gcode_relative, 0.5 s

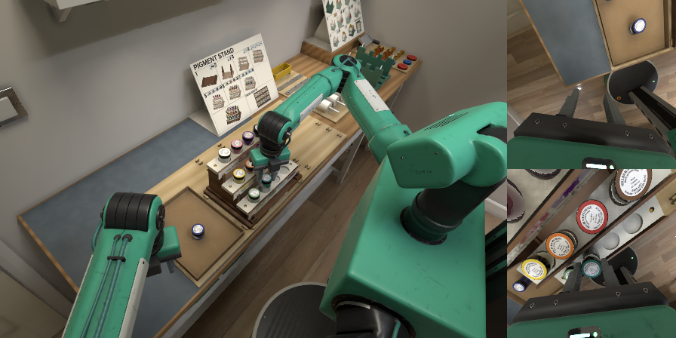R 423 -173 122, -1 0 -100, -66 -75 0, 37. L 474 257 219, 0 0 -100, -66 -75 0, 48. Camera 218 407 832, 27 -62 -74, -87 -48 8

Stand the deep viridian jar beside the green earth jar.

T1 G91 G1 X0.1 Y-1.3 Z-10.9 A0.0 B0.0 C0.0 S27.0
T2 G91 G1 X0.4 Y0.2 Z-0.2
